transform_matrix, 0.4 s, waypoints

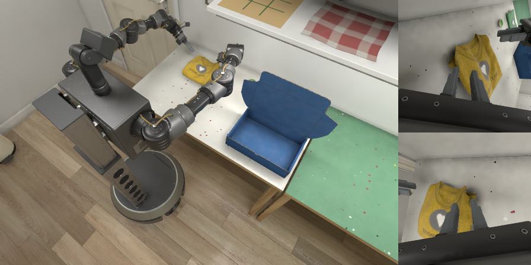R 768 -69 76, 28 60 -75, 50 -76 -42, 23. L 748 150 75, 11 -76 -64, -59 -56 58, 23. Base. Camera -158 -668 1060, 39 33 -86, 64 -77 -1
right matrix: 0.823 0.496 0.277 0.768 0.256 -0.758 0.600 -0.069 0.508 -0.422 -0.751 0.076; gripper: 0.023
left matrix: 0.801 -0.589 0.109 0.748 -0.312 -0.565 -0.764 0.150 0.511 0.578 -0.636 0.075; gripper: 0.023
base: 0.000 0.000 0.000

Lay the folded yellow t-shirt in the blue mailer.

right matrix: 0.773 0.573 0.274 0.756 0.339 -0.737 0.584 -0.076 0.537 -0.359 -0.764 0.089; gripper: 0.026
left matrix: 0.501 -0.859 0.104 0.736 -0.601 -0.432 -0.672 0.152 0.623 0.274 -0.733 0.093; gripper: 0.026
